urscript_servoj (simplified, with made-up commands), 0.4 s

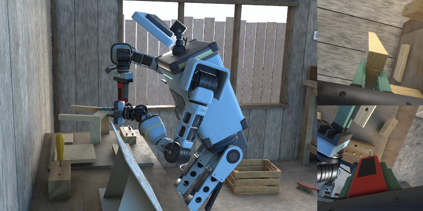R joints 132 35 -89 124 -74 91 -120, 373 -115 1033, 1 -1 -100, 49 -87 1, 42. L joints 43 7 -57 117 -47 -55 -36, 495 -48 963, 96 -30 1, 1 0 -100, 15. Torso joints 416. Base. Camera 625 1868 1405, -21 -95 -21, -98 21 2
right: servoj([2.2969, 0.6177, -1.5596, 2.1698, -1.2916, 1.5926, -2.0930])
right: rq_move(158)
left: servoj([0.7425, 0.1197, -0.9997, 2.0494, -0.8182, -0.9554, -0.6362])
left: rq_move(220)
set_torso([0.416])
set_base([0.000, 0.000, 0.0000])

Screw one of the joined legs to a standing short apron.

right: servoj([2.2752, 0.6208, -1.5710, 2.1825, -1.3153, 1.5802, -2.0869])
right: rq_move(185)
left: servoj([0.7424, 0.1205, -1.0003, 2.0496, -0.8219, -0.9537, -0.6359])
left: rq_move(254)
